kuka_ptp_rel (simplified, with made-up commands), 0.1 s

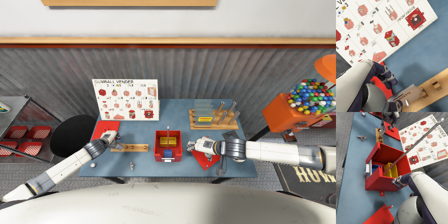R joints 41 61 -95 118 26 -27 23, 331 -161 171, 0 -1 -100, 51 86 -1, 96, tips 15 -11 123, 23 105 125, 6 105 125, -10 40 66, -21 39 59. L joints -3 48 -38 96 3 -36 55, 428 309 88, 2 0 -100, -100 1 -2, 30, tips 15 -24 125, 24 -69 125, 7 -69 125, -10 -40 66, -22 -39 60. Torso joints 947. Base. Head 0 56. Camera 121 0 866, 56 0 -83, 0 -100 0

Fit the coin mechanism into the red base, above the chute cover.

L: PTP_REL {A1 0.04, A2 -0.65, A3 -0.03, A4 -1.03, A5 -0.45, A6 0.61, A7 -0.06}
L: GRIP(29.7)
